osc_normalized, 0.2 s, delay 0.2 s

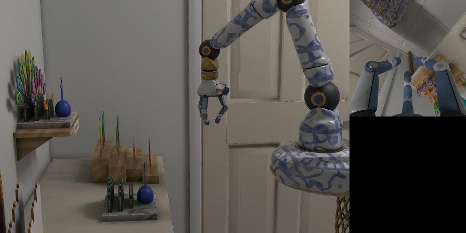R 402 -185 1005, -1 0 -100, 100 0 -1, 34, tips 0 -26 147, 21 13 146, -22 13 146. Base. Camera 661 1621 1394, -7 -98 -20, -100 8 -1

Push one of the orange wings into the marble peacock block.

[0.000, 0.000, 0.000, 0.000, 0.000, 0.000, 0.51, 0.000, 0.000, 0.000, 0.000, 0.000, 0.000, 0.000, 0.000, 0.000, 0.130, 0.006, 0.000]
